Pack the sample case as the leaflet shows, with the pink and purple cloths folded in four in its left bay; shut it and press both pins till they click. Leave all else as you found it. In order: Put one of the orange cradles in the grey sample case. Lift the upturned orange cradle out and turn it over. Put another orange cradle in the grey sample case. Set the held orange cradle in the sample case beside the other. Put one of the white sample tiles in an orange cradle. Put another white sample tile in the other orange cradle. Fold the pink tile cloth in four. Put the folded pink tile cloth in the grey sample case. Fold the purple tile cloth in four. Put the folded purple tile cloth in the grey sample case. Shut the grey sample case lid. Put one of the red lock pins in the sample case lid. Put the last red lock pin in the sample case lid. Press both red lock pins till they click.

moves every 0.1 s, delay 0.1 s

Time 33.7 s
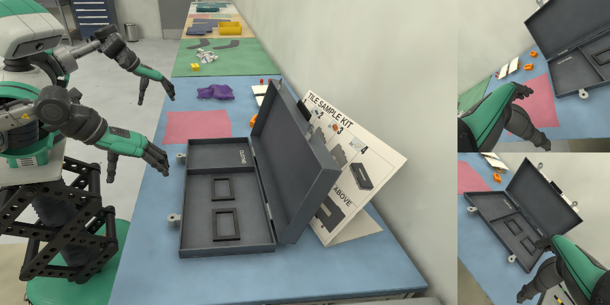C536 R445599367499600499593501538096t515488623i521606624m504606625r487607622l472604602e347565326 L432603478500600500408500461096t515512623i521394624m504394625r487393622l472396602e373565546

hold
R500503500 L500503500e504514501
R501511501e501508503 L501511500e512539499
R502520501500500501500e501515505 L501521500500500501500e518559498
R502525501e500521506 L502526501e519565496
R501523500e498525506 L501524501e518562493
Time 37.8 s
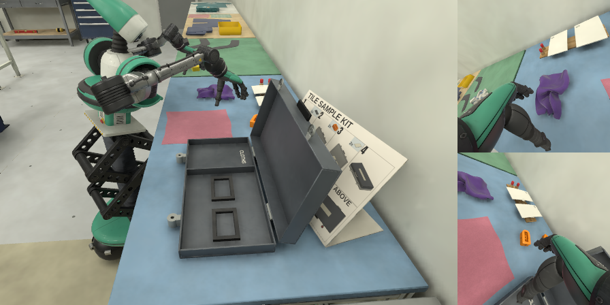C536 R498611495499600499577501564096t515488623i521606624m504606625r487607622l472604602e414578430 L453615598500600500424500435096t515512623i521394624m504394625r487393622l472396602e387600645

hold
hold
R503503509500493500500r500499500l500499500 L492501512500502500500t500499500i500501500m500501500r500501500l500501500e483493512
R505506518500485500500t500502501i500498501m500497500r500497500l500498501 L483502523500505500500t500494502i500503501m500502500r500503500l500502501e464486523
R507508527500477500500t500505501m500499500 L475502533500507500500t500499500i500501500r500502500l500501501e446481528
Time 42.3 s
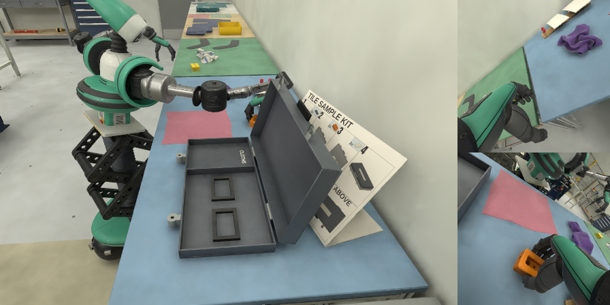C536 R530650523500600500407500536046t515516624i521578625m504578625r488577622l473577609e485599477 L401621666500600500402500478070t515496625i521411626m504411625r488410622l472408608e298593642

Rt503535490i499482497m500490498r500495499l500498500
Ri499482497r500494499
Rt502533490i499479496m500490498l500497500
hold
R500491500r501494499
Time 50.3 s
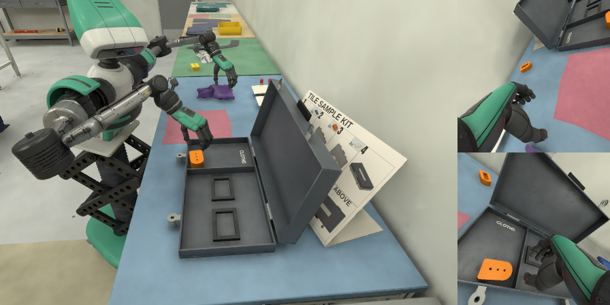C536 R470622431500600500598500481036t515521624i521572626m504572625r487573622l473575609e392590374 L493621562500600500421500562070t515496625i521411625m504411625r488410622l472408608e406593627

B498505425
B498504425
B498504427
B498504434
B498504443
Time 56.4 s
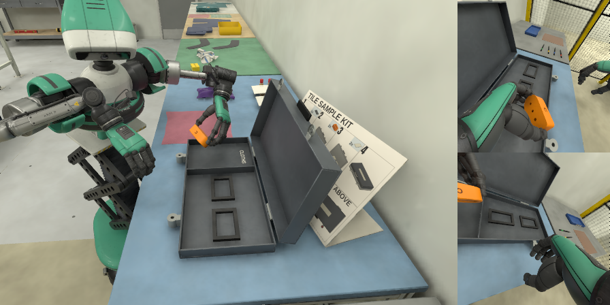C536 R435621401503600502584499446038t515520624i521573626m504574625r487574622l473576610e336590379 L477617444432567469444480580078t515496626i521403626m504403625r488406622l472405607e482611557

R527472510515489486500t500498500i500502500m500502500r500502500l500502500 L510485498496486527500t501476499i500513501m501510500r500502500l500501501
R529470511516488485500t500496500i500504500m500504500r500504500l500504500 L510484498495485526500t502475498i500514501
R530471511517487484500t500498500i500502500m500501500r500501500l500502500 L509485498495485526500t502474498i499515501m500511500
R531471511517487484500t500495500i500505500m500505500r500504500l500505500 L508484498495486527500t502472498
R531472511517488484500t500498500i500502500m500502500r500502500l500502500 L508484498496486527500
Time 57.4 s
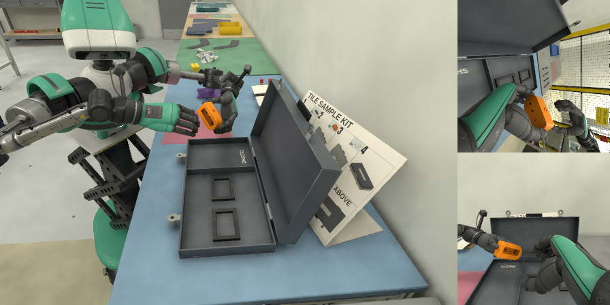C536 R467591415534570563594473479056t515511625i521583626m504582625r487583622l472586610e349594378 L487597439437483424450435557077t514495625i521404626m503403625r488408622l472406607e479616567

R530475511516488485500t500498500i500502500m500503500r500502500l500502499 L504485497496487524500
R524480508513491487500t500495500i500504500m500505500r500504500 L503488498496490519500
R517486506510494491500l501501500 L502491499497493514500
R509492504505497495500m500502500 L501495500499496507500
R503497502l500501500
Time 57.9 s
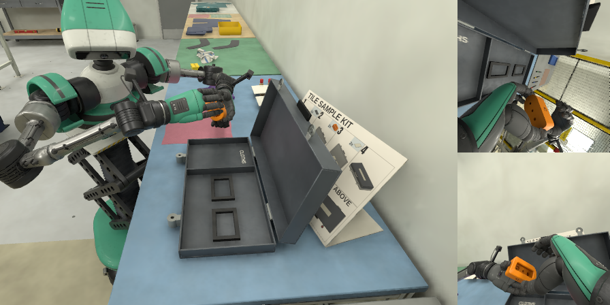C536 R481580420534545582589457487067t515506625i521588626m504588625r487588622l472589609e366602379 L490590438463459416465423553077t514495625i521404626m504403625r488408622l472406607e478613570

Rl500501500 L499499500500500500500
hold
hold
hold
R504504507498496503500t500501500m500499500
R509508514495492506500t501507500i500498500m500498500r500499500
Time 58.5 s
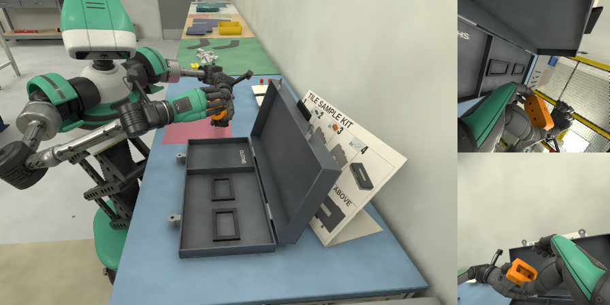C536 R482578421534542584588455488070t515504625i521589626m504589625r487589622l473590609e368603380 L490589438467458416467422553077t514495625i521404626m504403625r488408622l472406607e478612570

R511510517494492506500t500502500i499500500m500499500
R509509515495494505500t501509500i500495500m500497500
R505508513t500497500i500500499m501500500
R503506511i500501500m500501500
R502506511
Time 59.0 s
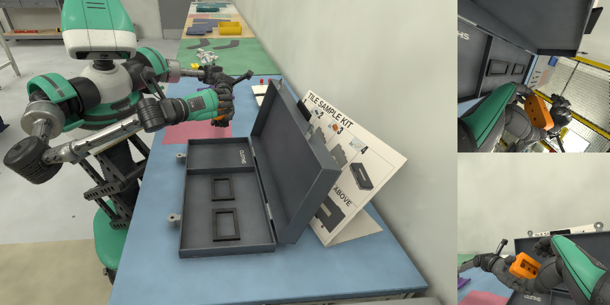C536 R486583427520551584593462501061t515511625i521586626m504587625r487589622l473590609e377601382 L491589438467458416467422553077t514495625i521404626m504403625r488408622l472406607e478612570

R502505510i500501500e501499500
R501503506e500498499 Le501496501
R500501502
hold
Rt500502500i500497500m500497500r500498500l499498500
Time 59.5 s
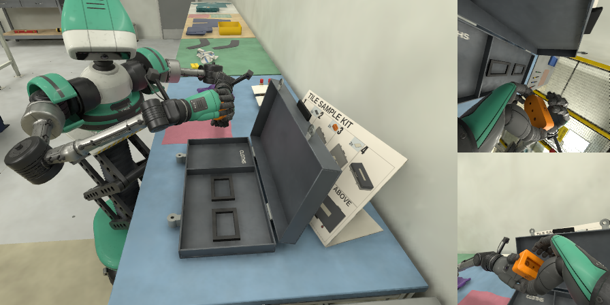C536 R487586432520551584592462501068t515505625i521588625m504588625r487589622l473590609e377601382 L491589438467458416467422553077t514495625i521404626m504403625r488408622l472406607e478611571

Rt500507500i500491500m500492500r500492500l499492500
Rt500511500i500488500m500488500r500489500l500490500
Rt500511500i500488500m500488500r500488500l500492499
Rt500510500i500495500m500495500r500495500l500493499
Rt500498500i500501500m500498500r500494500l500496500
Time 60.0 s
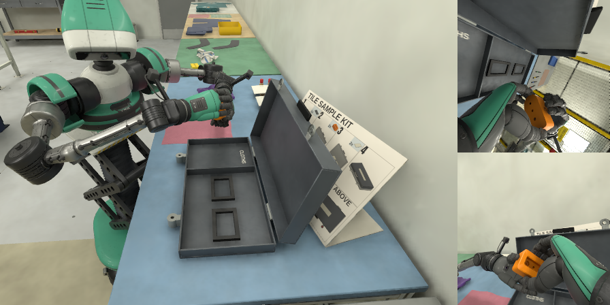C536 R487586432520551584592462501047t515515625i521576625m504577626r487578622l473579609e377601382 L490589438467458416467422553077t514495625i521404626m504403625r488408622l472406607e478611571

Rt501511498i500494499m500497499r500498499l500496500
Rt502524494i500486497m500493498r500496499
Rt503535490i499481496m500490497r501495499
hold
Rt502535489i499479495m501487497l500496500
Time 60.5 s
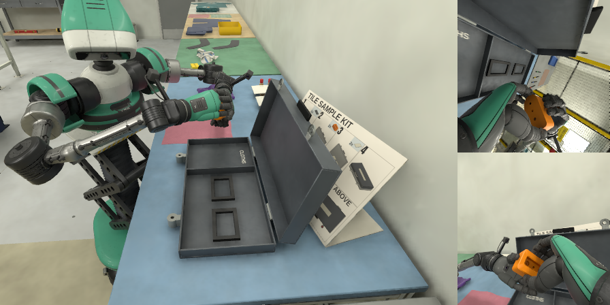C536 R487586432520551584592462501042t516518624i521575625m504576625r487576622l473573609e377601382 L490589438467458416467422553077t515495625i521404626m504403625r488408622l472406607e478611571

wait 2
Rt502533490i500480495m500488497 Lt502467496i498520501m501513500
Rt502531491i500481496m500489497r500495499
Rt501529492i500483496
Rt501527493m501490497
R499499500t501525494i499484497r500496499
Ri499485497m500491498
Rt500524494
hold
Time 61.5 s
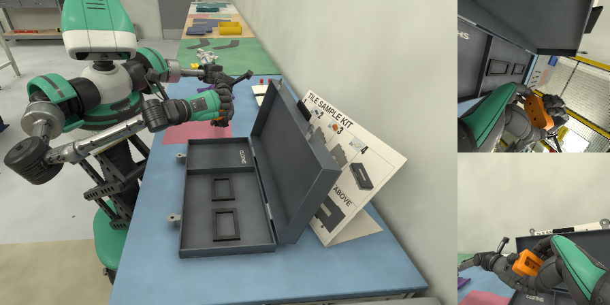C536 R487586432520551584592462501042t516517624i521575625m504575626r487575622l473570609e377601382 L490589438466458416467422553077t515495625i520404626m504403625r488408622l472406607e478611571

hold
Rt501527494i500484497 Lt500483499i500510501m501507500
Rt501528492i500483496m501490497 Lt501500500i500500501m500501500
Rt501529492 Lt500501500i500499500m500499500r500499500l500499500
Lt500501500i500499500m500498500r500498500l500498499
Rt501530492 Lt500501500i500498500m500498500r500497500l500498499
Lt500502500m500497500r500496500l500497499
Lt501511499i500494499m500493500r500489500l500493497
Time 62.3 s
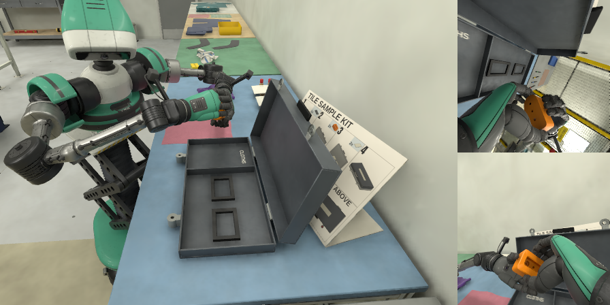C536 R487586432520551584592462501042t515517624i521574625m504575625r487575622l473570609e377601382 L490589438467458416467422553082t514498625i521401626m504400625r488406622l473407608e478611571

Lt501512498r500491500l499489494
Lt500510499r500493500
Rt501529493 Lt500505499r500496500
Li500499500
Lm500500501
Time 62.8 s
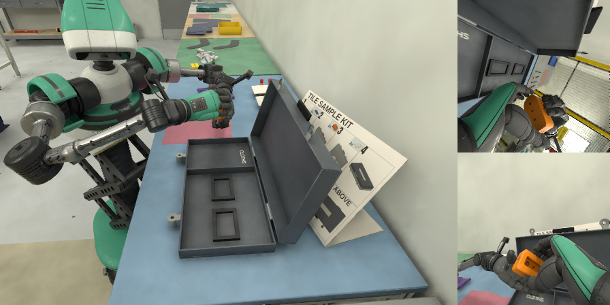C536 R487586432520551584592462501042t515517624i521574625m504575625r487575622l473570609e377601382 L491589438467458416467422553096t515511623i521395624m504394625r487395622l472398604e478611571

Rt501528493i499484497
hold
L502503506l500497498
L507508516
R497496494t501526494i500485497m500491498 L510511525501500499500r500501500l499497499
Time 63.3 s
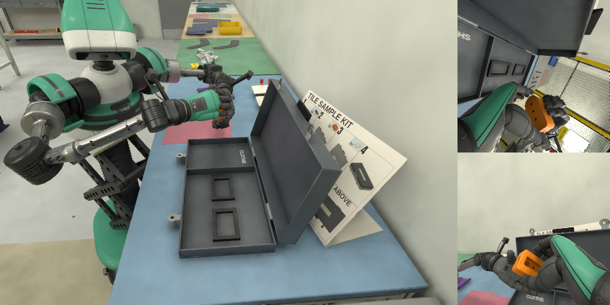C536 R487586432520551584592462501042t515517624i521574625m504575625r487575622l473570609e377601382 L491590439467458416467422553096t515512623i521395625m504393626r487393622l473398604e478612571

R493491484 L510511529501501498500
R487494479497502502500 L510510532503504492500t500498501i500502501m500501500r500502500l499499499
R481504482491507507500t500525494i500486497 L511508536507508483500t500493502i500504501m500502500
R476512487486511510500m501492498r501497500 L511505540510511477500t500498501i500501501m500501500r500502500l500502501
R472516490485513511500 L511504542511513474500t500491502i500504501m500504500r500502500l500501501
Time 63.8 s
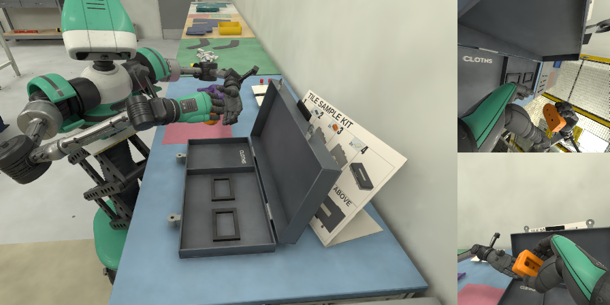C536 R481586423522559578595468497042t515517624i521574626m504575625r487575622l473570609e371599380 L497596456454471416458424549096t515508624i521399626m504395626r488395622l472397603e472612583

R471519491484513511500t500526494e463479495 L511504543511513473500t499500500i500501500m500501500l500500501
R472521491484513512500 L511504543512513473500t500498501i500499500r500502500l500502501
R473521491484513512500 L511503543512513474500t500490502i500501500m500502500r500503500l500503502
R473521491485513512500 L510504542512514473500t500500499i500498499m500504500l500501501
R473521491485512512500 L510504541512514473500t500501499r500503500l500501500e496487506
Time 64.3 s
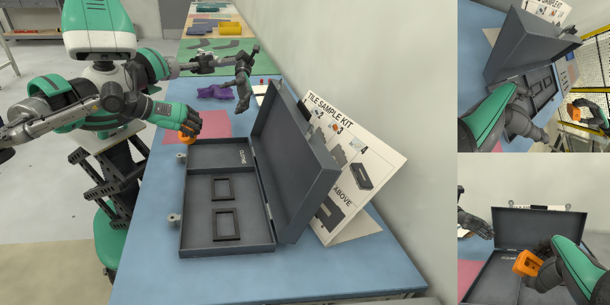C536 R466598417524582552597485480042t515517624i521574626m504575626r488575622l473570609e354589378 L501600480432515428436439547084t515500626i521404627m504398626r488399622l472401605e468606590

R473521491484512512500 L511504540512513473500m500504500
R473520491484513512500 L513505537512513473500t500500499m500504500r500503500l500501501
R473522491484513512500 L514507534512513474500
R474522491484513512500 L517507530512513474500t500498500m500503500r500504500l499500500
R474522491485513512500 L518509526512513473500t500492501i500496499
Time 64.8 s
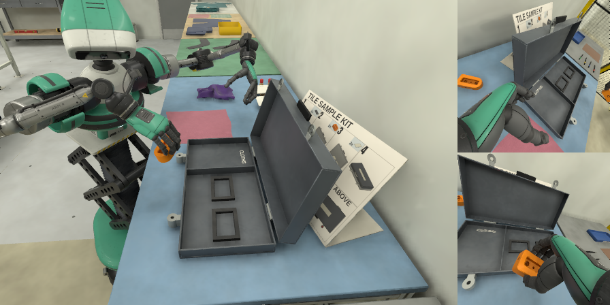C536 R451610411514597521591496459042t515517624i521574626m504575626r488575622l473570609e346585379 L507604500437561453424462553083t515502624i520405627m504403626r488403622l472403606e465601593

R476520492486511511500t502526494m500491498r500496499 L523511524511512475500t500497500i501493498r500501500l500499500
R480516494488509509500 L531515524509510479500i501499498m500502500r500501500l500501500
R487511496492506507500 L538519520508509482500i500503499m501500500
R495505498496503504500 L542521515508508483500t500490501i500501500m500503500r500502500
L544521508507508484500t500499500i500497499m500502500l500499500
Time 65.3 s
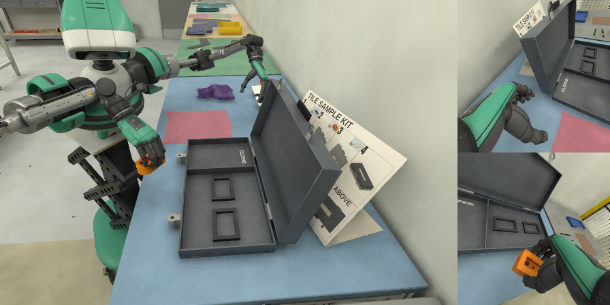C536 R441618407502600501584499445042t516517624i521574626m504575626r488575622l473570609e345584379 L522612513458587474424481562078t515499624i521405626m504406626r488405622l473407608e467601592

L546521503507507485500i500501499m500502500r500502500
L546522500506506485500t500503499i500502499m500502500r500502500l500499500
L546522500506506485500i500504500
L546521500506507485500i500502500m500500499r500502500l500502501e513504477
L546521499506507485500t500492501i500504501m500502500
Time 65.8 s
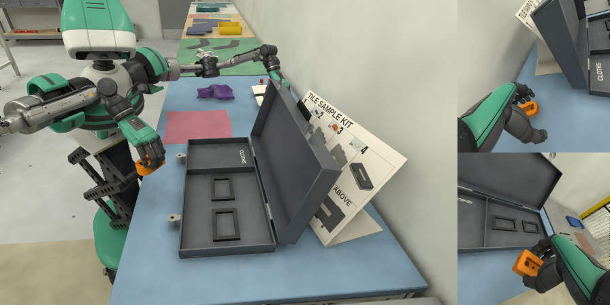C536 R441618407500600500583500445042t516517624i521574626m504575626r488575622l473570609e346584379 L549625516482598492430494571074t515497624i521407625m504409626r488408622l473408608e474607580

L541519499505505487500t500499500i500501500
L531515499504504490500t500498500m500501500r500501500
L519509499503502493500t500494500i500503500m500502500
L509503499501501496500t500502500i500502500m500501500
Lm499500500
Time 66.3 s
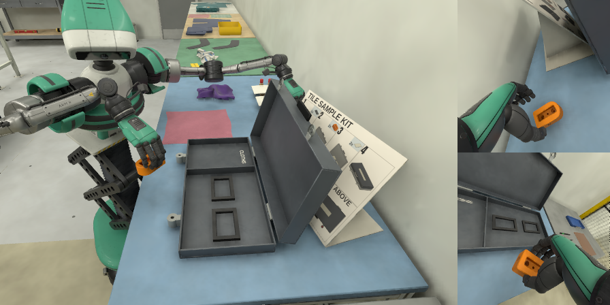C536 R441618407500600500583500445042t516517624i521574626m504575626r488575622l473570609e346584379 L566633517499600500436499576065t515491625i521410626m504411625r488410622l473409608e479608569

Lm500499500
hold
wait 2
L499499499
hold
L500499500
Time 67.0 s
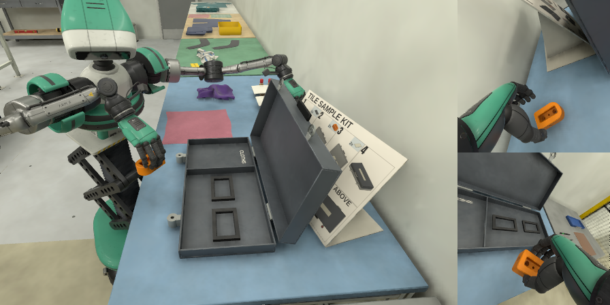C536 R441618407500600500583500445042t516517624i521574626m504575626r488575622l473570609e346584379 L566633516500600500436500577070t515495624i521411626m504411625r488410622l473409608e479608569

Rt500525494m500491497
hold
L500502499i500501500m500501500r500501500
L499513497t500496500
Rt501527494i499485497 L499525496t500499500l500501500
L499528496t500497500m500501500
L499524497t500501500
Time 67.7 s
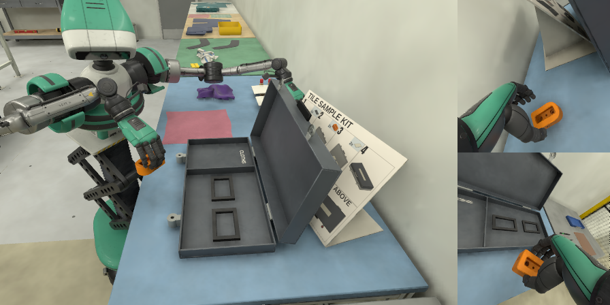C536 R441618407500600500583500445042t516517624i521574626m504574625r488575622l473570609e346584379 L566638515500600500436500577067t515493624i521411626m504411625r488411622l473409609e479610569

L499520498
L499516500l500501501
L500509500
Ll500501500
Ll500499500
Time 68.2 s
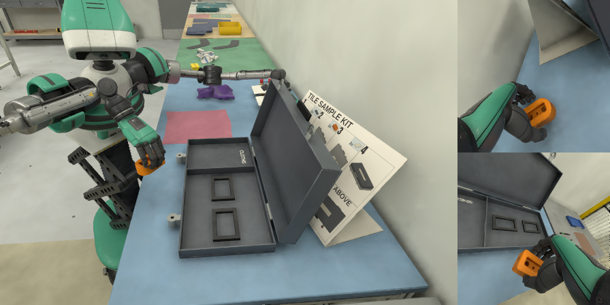C536 R441618407500600500583500445042t516517624i521574626m504574625r488575622l473570609e346584379 L566648514500600500436500577067t515494624i521411626m504412625r488411622l473410609e478614570

Lt500498500i500501500m500503500r500502500l500502500
Lt500492500i500507500m500508500r500508500l500508500
Lt500489500i500511500m500512500r500512500l500513500
Lt500489500i500511500m500512500r500512500l500511500
Rt500527494 Lt500491500i500510500m500505500r500505500l500505500
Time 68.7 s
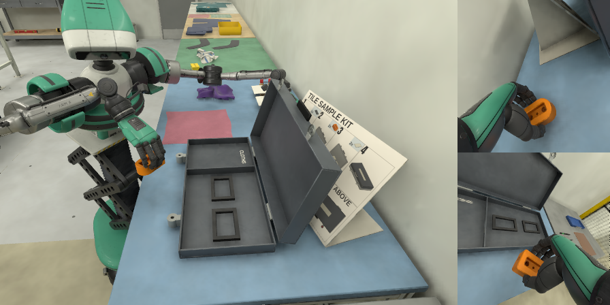C536 R441618407500600500583500445042t516517624i521574626m504574625r488575622l473570609e346584379 L566648514500600500436500577050t515486625i521420626m504422625r488420622l473421609e478614570

Lt500503500m500500499r500505500l500502500
Lt501490498i500505499m500504499r500505500l500503500
Lt502475494i500511497m500508498
Lt503463489i500516496m500510498r500505499
Lr500506499
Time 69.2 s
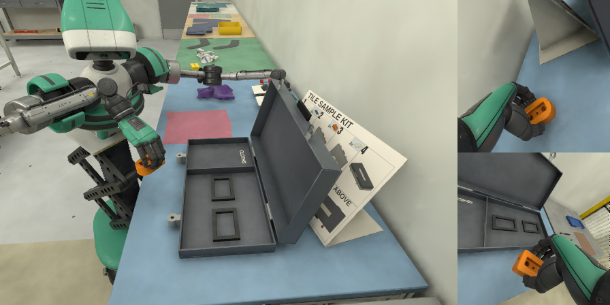C536 R441618407500600500583500445042t515517625i521574625m504574625r488575622l473570609e346584379 L566648514500600500436500577043t516483624i521425625m504425625r488426622l473427609e478614570

L499497500t502465489i499520495m500512497l500503500
L499486500t501466490
L498473501t500469491i500518496m501511497
L489467502t499473493i500516497m501509498r501505499
L477469503t498476494i500513497m501508498r501504499
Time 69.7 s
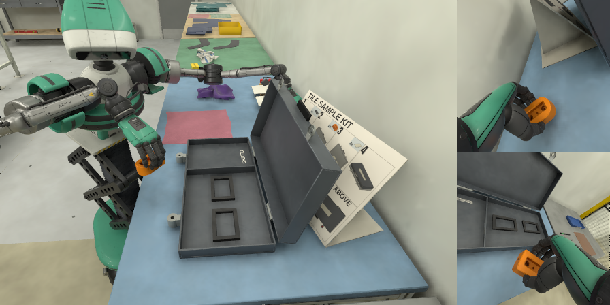C536 R441618407500600500583500445042t515517625i521574625m504574625r488575622l473570609e346584379 L565641515500600500436500576042t517482624i521425625m504426625r487427622l473430609e478612570

R499499501 L464476505t498479496i500512498e485489534
L454483506t498481496i500511498m500507498r500503499
L448488507t498482497i500509499m500506499
L447489505t498482497
L447490500t499478496i500510499m501507499
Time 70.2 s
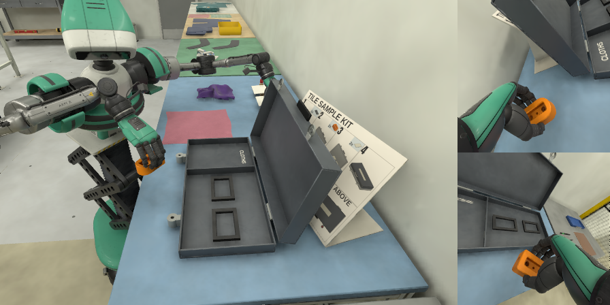C536 R441618407500600500583500445042t515517625i521574625m504574625r488575622l473570609e346584379 L544631517501600500435500576043t515484624i521426625m504426625r487426622l473430609e470606587

L448490494t500477495i500510498
L450490486500498501500t500478495
L452491478500495501500t500480496m500507498
L456492471500493501500
L461493466499493501500t500479496
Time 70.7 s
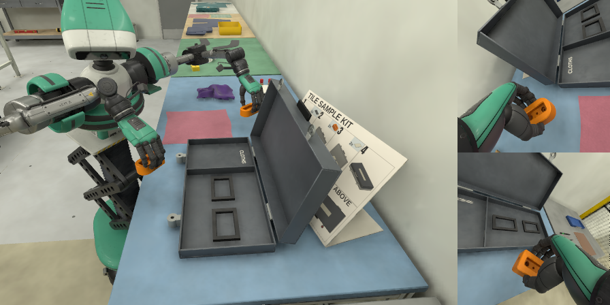C536 R441618407500600500583500445042t515517625i521574625m504574625r488575622l473570609e346584379 L520626512501600500433500574043t515483624i521426626m504426625r487426622l473430609e459596599

L464493462499493501500t500477495
L465494460500493501500
L465494460500493501500e529521462
L465494460500493500500e529517456
L465493461500493500500e527514451
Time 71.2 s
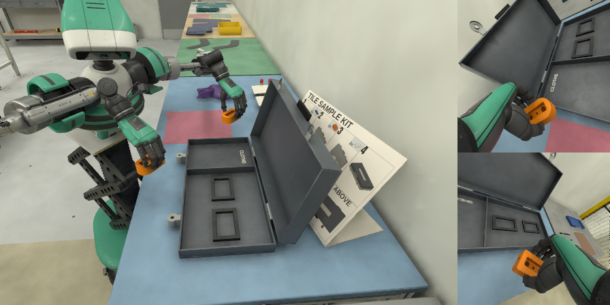C536 R441618407500600500583500445042t515517625i521574625m504574625r488575622l473570609e346584379 L499623490500600500422500563043t514483624i521426625m504426625r487426622l473430609e470606586

L467494463500494500500
L474495470500495500500
L480497478500496500500
L489498489
hold
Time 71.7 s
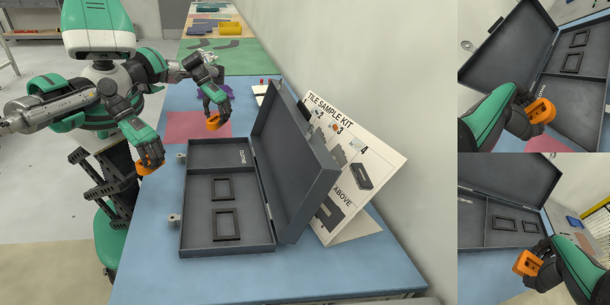C536 R441618407500600500583500445042t515517625i521574625m504574625r488575622l473570609e346584379 L485621473500600500417500555043t515483624i521426625m504426625r487426622l473430609e481611563

L500499500
hold
hold
B501496503
B503488509
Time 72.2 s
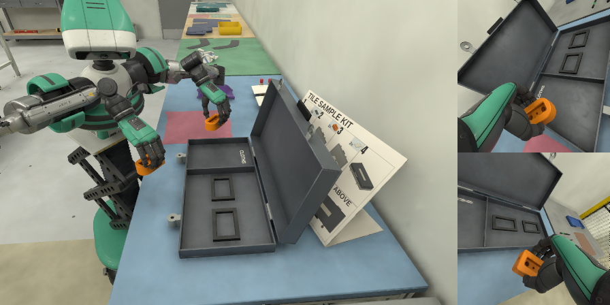C536 R441618407500600500583500445042t515517625i521574625m504574625r488575622l473570609e346584379 L485621473500600500417500555043t514483624i521426625m504426625r487426622l473430609e481611562

B505479516
Rt499526494r500498500 B507471522
B509464529
B511457535
B513450540
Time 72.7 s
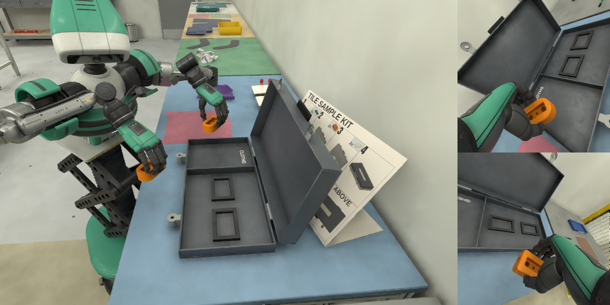C536 R444618399500600500587500451042t514517624i521574625m504574625r487575622l473570609e351584366 L483621469500600500413500548043t514483624i521426625m504426625r487426622l473430609e474611557

B515444544
B517439548
B518436552
B519433554
Rt502526494r500497500 Lt501477495i500511498m500508498 B520431555
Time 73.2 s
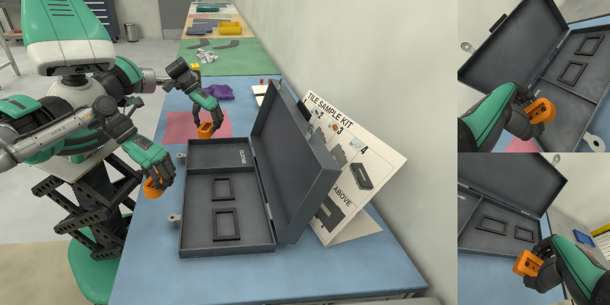C536 R452618383500600500594500467042t514517624i521574625m504575625r487575622l473570609e366584335 L478621458500600500405500533043t514483624i521426625m504426625r487426622l473430609e455611545

L500500500 B520430556
B519431556
B519432554
Rt501527494r500496499 B518435552
B517439550
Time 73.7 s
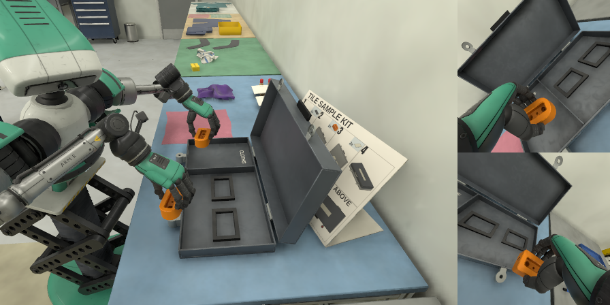C536 R466618366500600500599500487042t515517624i521574626m504574625r487575622l473570609e391584302 L476621445500600500401500513043t515483624i521426626m504426625r487426622l473430609e436611525

B516443546
B514448541
B512455536
B510462530
B508470524
